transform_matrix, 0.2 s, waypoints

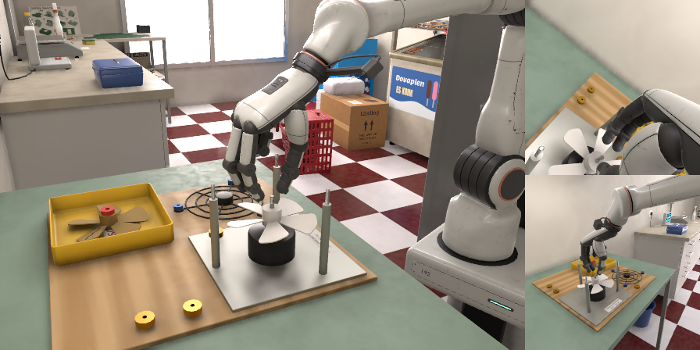R 552 -188 965, 1 -1 -100, 94 -34 1, 29, tips 22 42 176, 33 92 178, 9 92 178, -14 57 93, -30 55 84. Base. Camera 1065 313 1272, -65 -66 -37, -71 70 0
matrix: 0.343 0.939 0.007 0.552 0.939 -0.343 -0.013 -0.188 -0.009 0.011 -1.000 0.965; gripper: 0.029; thumb: 0.022 0.042 0.176; index: 0.033 0.092 0.178; middle: 0.009 0.092 0.178; ring: -0.014 0.057 0.093; little: -0.030 0.055 0.084
base: 0.000 0.000 0.000

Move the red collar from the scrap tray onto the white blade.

matrix: 0.376 0.927 0.007 0.565 0.927 -0.376 -0.013 -0.213 -0.010 0.011 -1.000 0.979; gripper: 0.012; thumb: 0.023 0.058 0.172; index: 0.032 0.084 0.176; middle: 0.009 0.084 0.175; ring: -0.014 0.057 0.090; little: -0.030 0.056 0.081
